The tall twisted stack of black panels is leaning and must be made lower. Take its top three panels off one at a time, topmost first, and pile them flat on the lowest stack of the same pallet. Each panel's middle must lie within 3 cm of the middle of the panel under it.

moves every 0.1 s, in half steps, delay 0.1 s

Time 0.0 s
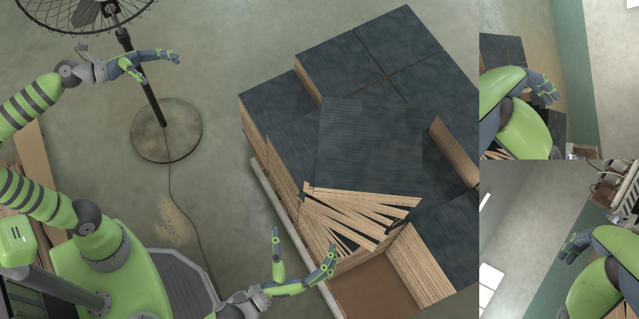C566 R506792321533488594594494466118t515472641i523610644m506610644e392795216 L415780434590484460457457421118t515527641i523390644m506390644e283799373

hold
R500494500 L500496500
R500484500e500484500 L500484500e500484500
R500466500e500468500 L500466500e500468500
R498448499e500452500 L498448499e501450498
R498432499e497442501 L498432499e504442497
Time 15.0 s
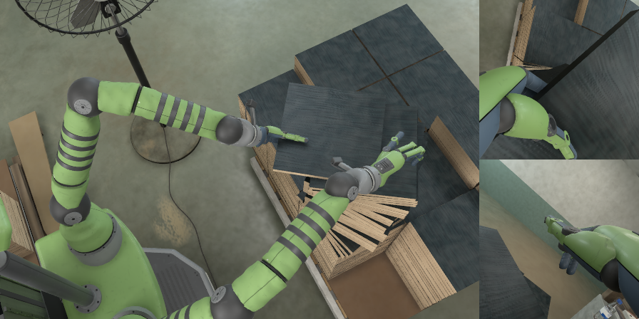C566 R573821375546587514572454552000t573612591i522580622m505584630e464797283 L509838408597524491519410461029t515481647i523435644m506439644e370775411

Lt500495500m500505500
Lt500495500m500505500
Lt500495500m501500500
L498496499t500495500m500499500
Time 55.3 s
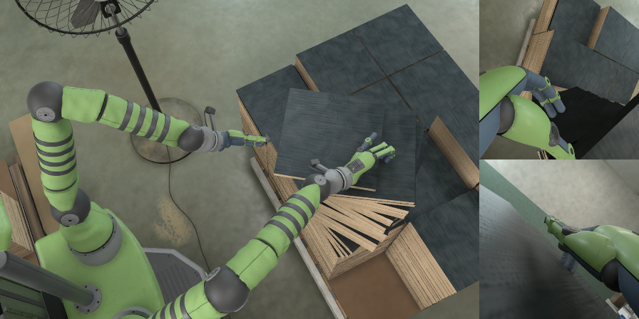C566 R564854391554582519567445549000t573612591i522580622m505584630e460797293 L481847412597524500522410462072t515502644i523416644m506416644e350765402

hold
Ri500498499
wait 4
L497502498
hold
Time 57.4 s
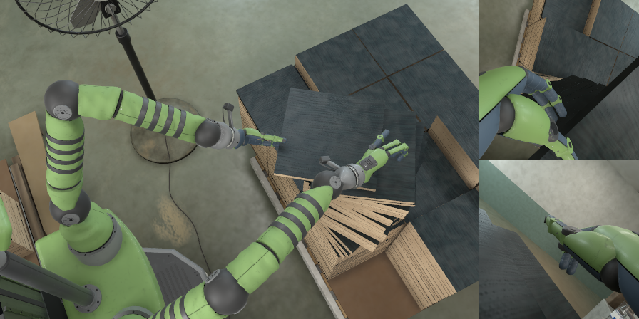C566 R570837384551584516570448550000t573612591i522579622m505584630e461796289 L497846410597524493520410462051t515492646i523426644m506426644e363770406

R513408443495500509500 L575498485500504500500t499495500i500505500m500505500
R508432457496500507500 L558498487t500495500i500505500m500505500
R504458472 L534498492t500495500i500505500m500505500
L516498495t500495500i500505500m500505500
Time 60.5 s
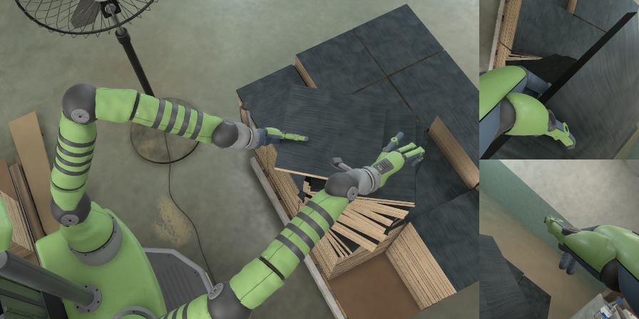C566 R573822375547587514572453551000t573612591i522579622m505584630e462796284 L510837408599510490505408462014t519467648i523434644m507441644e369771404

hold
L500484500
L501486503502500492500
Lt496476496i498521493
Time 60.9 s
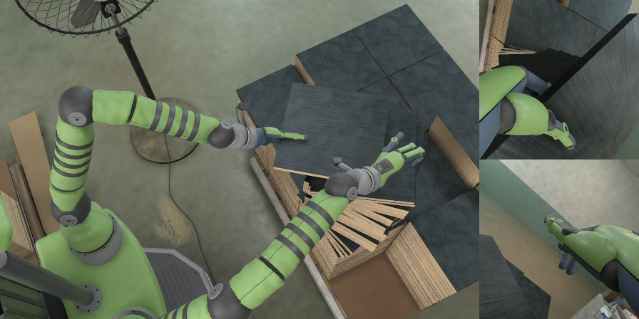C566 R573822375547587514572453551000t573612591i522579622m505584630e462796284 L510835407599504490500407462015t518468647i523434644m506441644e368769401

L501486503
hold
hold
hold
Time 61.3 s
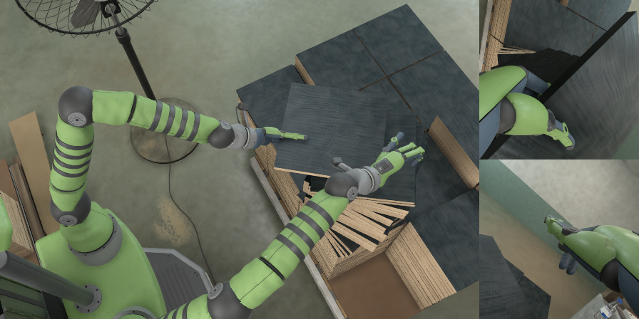C566 R573822375547587514572453551000t573612591i522579622m505584630e462796284 L510835408599503490499408462014t518467648i523434644m506441644e368769401

Lt495476495i498522492
L497486510501498494500
L489486524501494494500
L479484546501488494500
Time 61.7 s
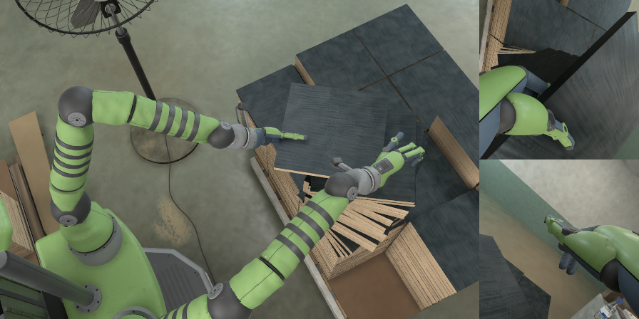C566 R573822375547587514572453551000t573612591i522579622m505584630e462796284 L510835408599503490499408462015t516467647i522434644m506441644e368769401

L465484570503482495500
L454482594503476495500
L444482613502470497500
L438482626500468496500
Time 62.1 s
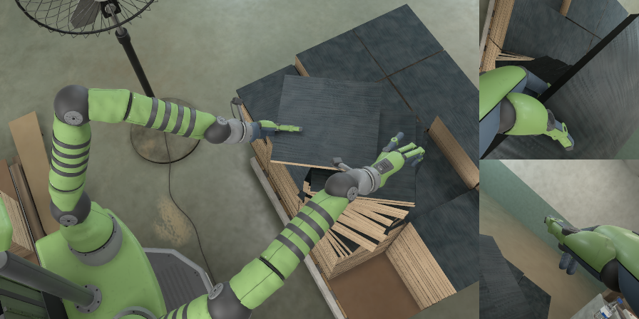C566 R573822375547587514572453551000t573612591i522579622m505584630e462796284 L505834418600503499503408462015t516467647i522434644m506441644e363768402

L436482631500466496500
L434482635502464497500
L434482635502464497500t495476496i499522493
L434482635502464497500
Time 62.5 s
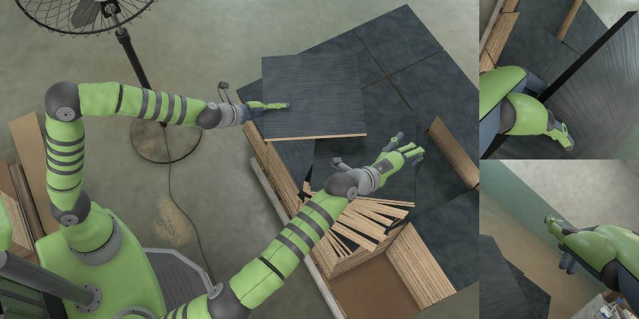C566 R573822375547587514572453551000t573612591i522579622m505584630e462796284 L496833436599504514509407463015t516467647i522434644m506441645e359768404

L434482635503464495500
L433488636504464497500
L435496633504466497500
L435512633504468497500
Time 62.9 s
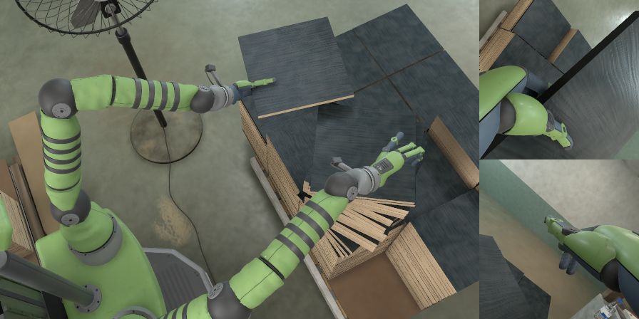C566 R573822375547587514572453551000t573612591i522579622m505584630e463796284 L486832458595504532516407466015t515466647i523434644m506440645e355768406

L438532628505470496500
L441556618505474496500
L446580605504478497500
L452600590504484497500
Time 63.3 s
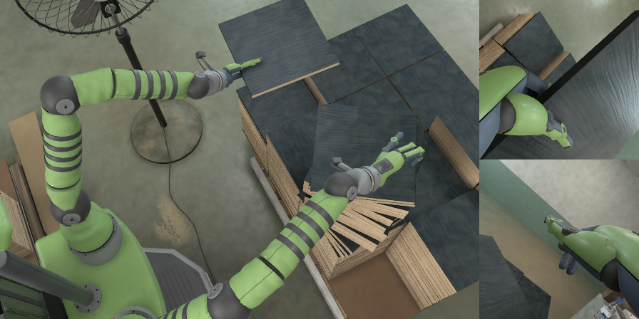C566 R573822375547587514572453551000t573612591i522579622m505584630e462796284 L477837479588505547522408469015t515466647i523434644m506440645e356769409

L459616573
L464628560505494496500
L468636549
L471638543
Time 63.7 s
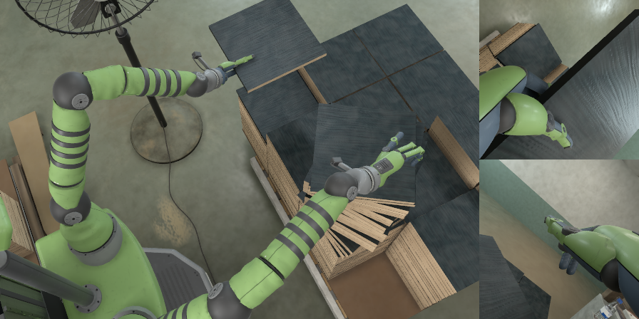C566 R573822375547587514572453551000t573612591i522579622m505584630e462796284 L469857493584506553524407471015t514466647i523434645m506440645e362777418

L473640540
L473640540
L473642540
L473640540
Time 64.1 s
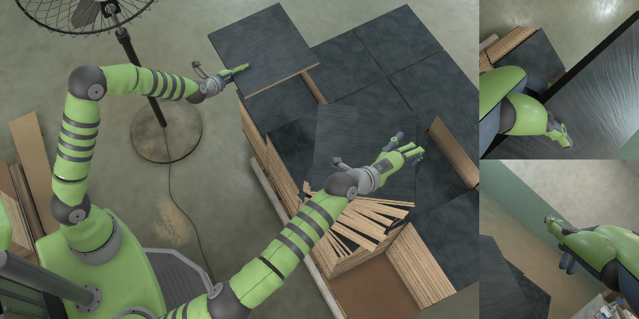C566 R573822375547587514572453551000t573612591i522579622m505584630e462796284 L465880500584505554524407471015t514466647i523434645m506440645e366788431

L473642540
L474642538
L473642540
L473642540t498477496m500516493
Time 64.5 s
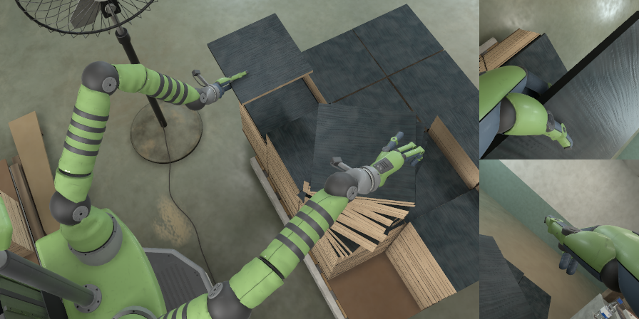C566 R573822375547587514572453551000t573612591i522579622m505584630e462796284 L461902506584505554524407471015t514466647i523434645m506440645e368804443

L473642540
L474642538
L475644536
L478644531
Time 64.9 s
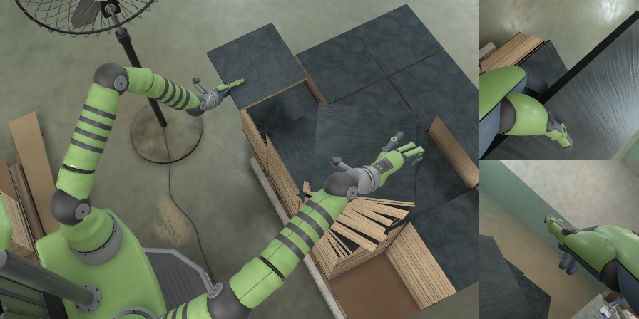C566 R573822375547587514572453551000t573612591i522579622m505584630e462796284 L458922512584505554524407471014t515466647i523434645m506440645e368818451

L481644526
L485636519e516630520
L489624512e519618511
L493600505e516598504
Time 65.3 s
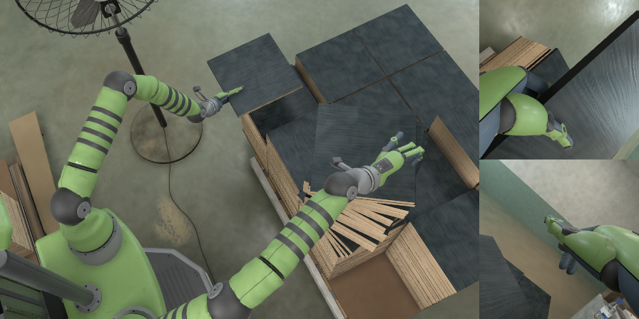C566 R573822375547587514572453551000t573612591i522579622m505584630e462796284 L455944517584505554524407471014t515466648i523434645m506440645e368839457

L495576502e508578502
L497548501e502556501
L498524499e500534500
Le500518500
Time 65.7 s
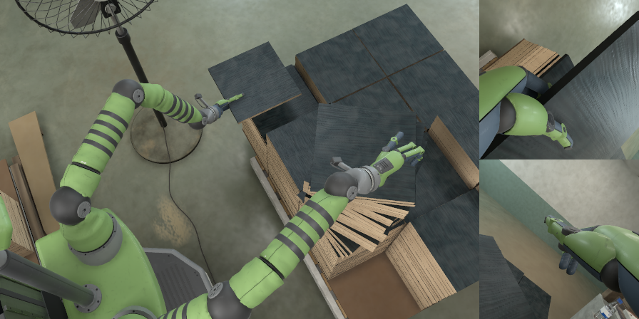C566 R573822375547587514572453551000t573612591i522579622m505584630e462795284 L454960518584505554524407471015t515466648i523434645m506440645e370852458

Le499508502
Le499506502
L501494498505500498500e498506499
Le497504501
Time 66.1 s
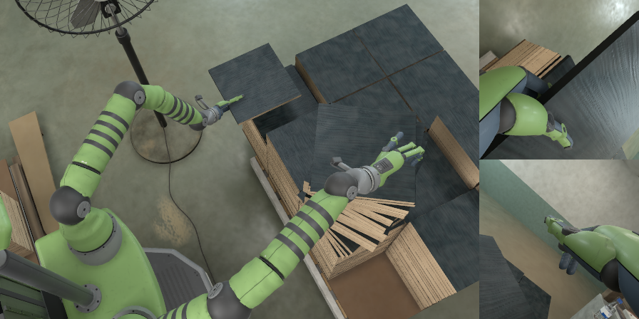C566 R573822375547587514572453551000t573612591i522579622m505584630e462795284 L454961518584505554524407471015t515466648i523434645m506440645e370853458

Le497504501
Re504508505 L501492498508500498500e497508501
Le497506501
hold
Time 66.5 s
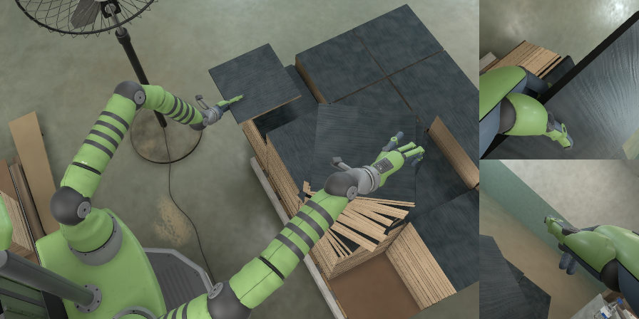C566 R573822375547587514572453551000t573612591i522579622m505584630e462796284 L454960518584506554525408471015t515466648i523434645m506440645e371853458

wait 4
L501492498
hold
Lt499477496
hold
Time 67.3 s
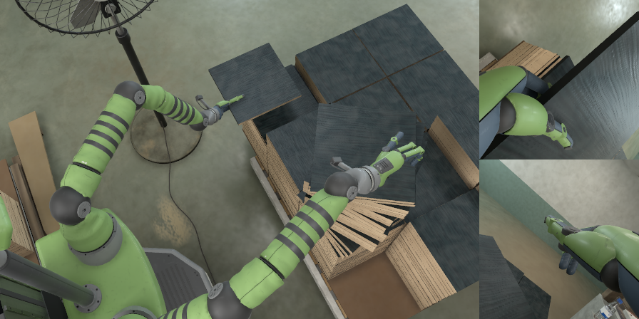C566 R573822375547587514572453551000t573612591i522579622m505584630e463796284 L454960518584506554525408470015t515466648i523434645m506440645e371853458

hold
L502510497
L500530496505500496500
L501562494502500497500
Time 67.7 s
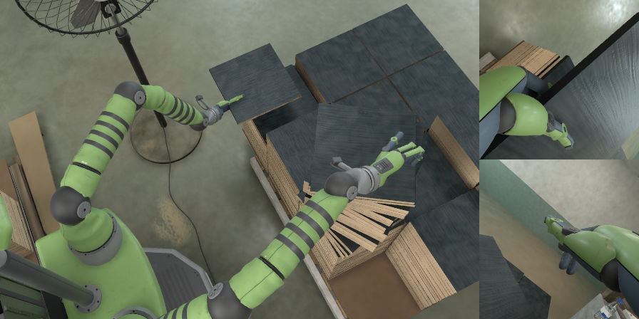C566 R573822375547587514572453551000t573612591i522579622m505584630e463796284 L455961518584506554525408470014t516466648i523434645m506440645e371853458

L499588493500500496500
L501610489497500496500
L503620483
L507620474500500496500
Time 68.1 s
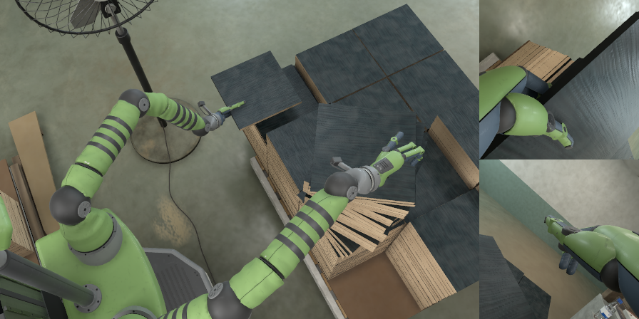C566 R573822375547587514572453551000t573612591i522579622m505584630e463796284 L455977517584507553525407473014t516466648i523433645m506440645e371869457

L513614464
L514600462
L513588464
L509568475
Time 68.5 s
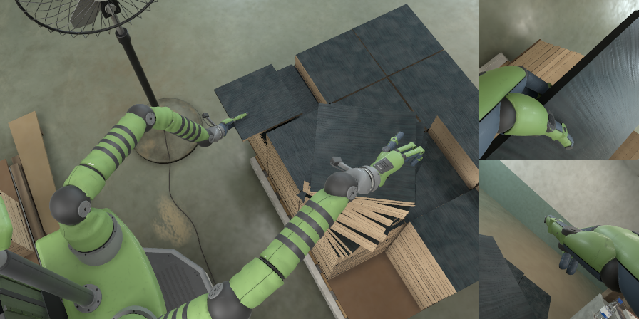C566 R573822375547587514572453551000t573612591i522579622m505584630e463796284 L457993512584507553524407474014t516466648i523433645m506440645e373883453

L506548485
L501526494
L499510497
hold
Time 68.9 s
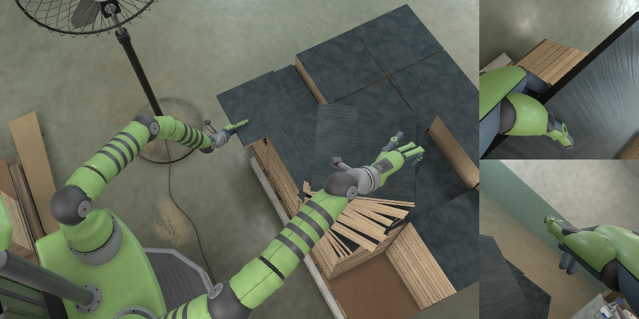C566 R573822375547587514572453551000t573612591i522579622m505584630e463796284 L458999510584507553524407474014t516465648i524434645m506440645e374893449

L498496499504500497500
hold
hold
L501500498500500500500t498483497i498517495m500513495
L501502498t499494499i499506498m500504498
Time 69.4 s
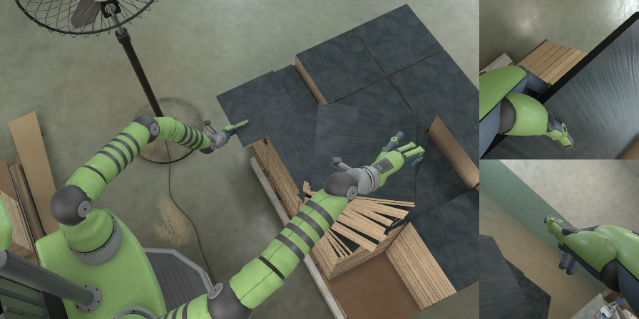C566 R573822375547587514572453551000t573612591i522579622m505584630e463796284 L458999510584507553525407474013t516465648i523434645m506440645e374894448

L501502498500500500500t500501500i500499500m500499500
Lt500501500m500499500
Lt500501500i500498500m500498500
Lt500501501i500498500m500498500
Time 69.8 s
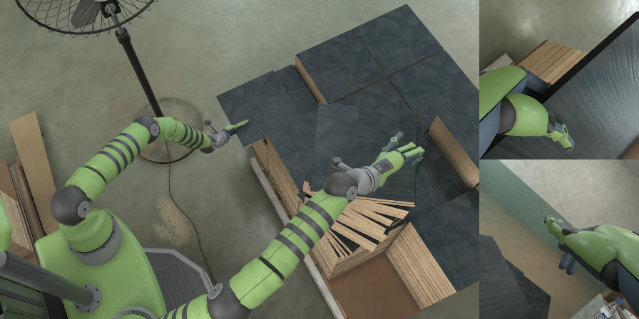C566 R573822375547587514572453551000t573612591i522579622m505584630e463796284 L458999510584508553525407474019t516469648i523432645m506438645e374894448

Lt499507501i500495500m500495500
L496500495t499520499i500491499m500491499
L483498490t499526497i500490499m500489499
L465498480t500516497i500495499m500493499e483484514
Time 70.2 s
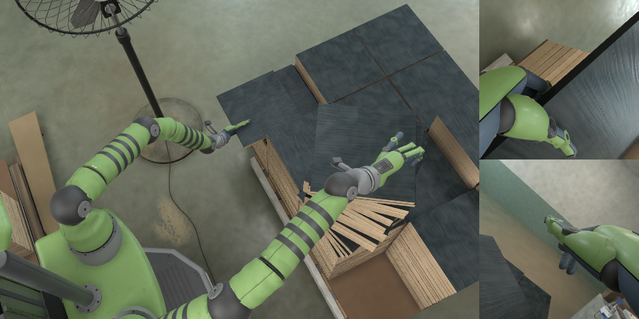C566 R573822375547587514572453551000t573612591i522579622m505584630e463796284 L457999510584508553525407474047t515487647i523423644m506429644e374895448

L438498467i500501500e470474525
L419496457i500504500
L403492457499500502500i500504500
L399484464498502503500
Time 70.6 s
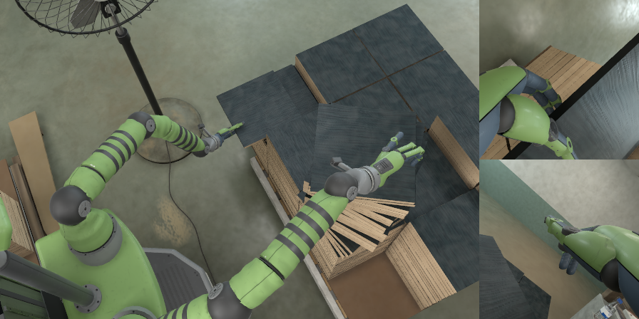C566 R573822375547587514572453551000t573612591i522579622m505584630e463796284 L449999505584508553525407474053t515493646i523424644m506426644e370892451

L413466495497504510500
L436450528494506515500
L476452546494506515500
L512466548
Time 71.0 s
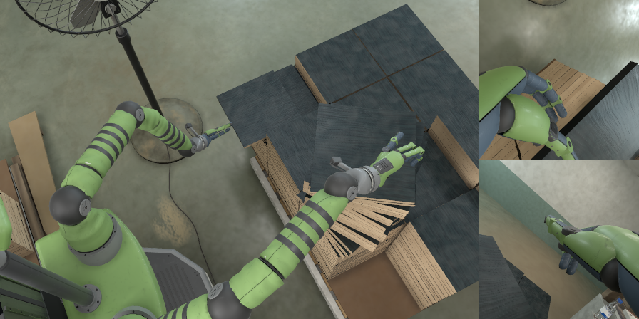C566 R573822375547587514572453551000t573612591i522579622m505584630e463796284 L436999505585513552529407476052t515493646i523425644m506426644e362883457

L546482540
L566490537
L576494536e559522473
L585494536
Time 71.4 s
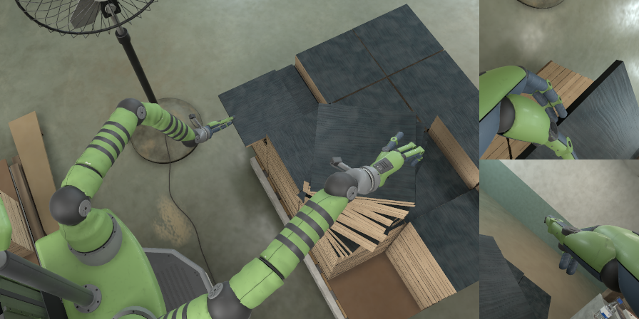C566 R573822375547587514572453551000t573612591i522579622m505584630e463796284 L442996511585517550532408477052t515493646i523425644m506426643e365879457

L587496537
L585496536
L576496531
L563494526
